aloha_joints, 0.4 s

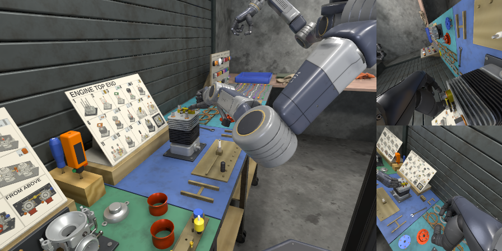R joints 74 87 -43 72 94 -102 -15, 458 -442 466, -6 17 -98, 94 34 0, 12, tips 17 28 106, 18 66 108, 7 44 74, -10 41 66, -21 39 59. L joints 33 47 -89 89 28 -20 -54, 570 -56 198, 90 -16 -41, 17 99 -1, 9, tips 15 -30 124, 15 -64 125, 6 -43 74, -10 -40 65, -21 -39 59. Torso joints 674. Base. Camera 231 735 457, 39 -84 -37, -91 -41 -4
[0.576, 0.820, -1.562, 1.561, 0.486, -0.345, -0.950, 0.10, 0.015, -0.030, 0.124, 0.015, -0.064, 0.125, 0.006, -0.043, 0.074, -0.010, -0.040, 0.065, -0.021, -0.039, 0.059, 1.284, 1.521, -0.743, 1.251, 1.642, -1.787, -0.269, 0.13, 0.017, 0.028, 0.106, 0.018, 0.066, 0.108, 0.007, 0.044, 0.074, -0.010, 0.041, 0.066, -0.021, 0.039, 0.059, 0.674, 0.000, 0.000, 0.000]

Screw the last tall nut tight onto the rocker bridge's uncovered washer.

[0.320, 0.486, -1.175, 1.592, -0.114, -0.629, -0.708, 0.10, 0.015, -0.029, 0.124, 0.015, -0.064, 0.125, 0.006, -0.043, 0.074, -0.010, -0.040, 0.065, -0.021, -0.039, 0.059, 1.283, 1.520, -0.744, 1.252, 1.641, -1.786, -0.268, 0.13, 0.018, 0.027, 0.107, 0.017, 0.067, 0.108, 0.007, 0.044, 0.074, -0.010, 0.041, 0.066, -0.021, 0.039, 0.059, 0.674, 0.000, 0.000, 0.001]
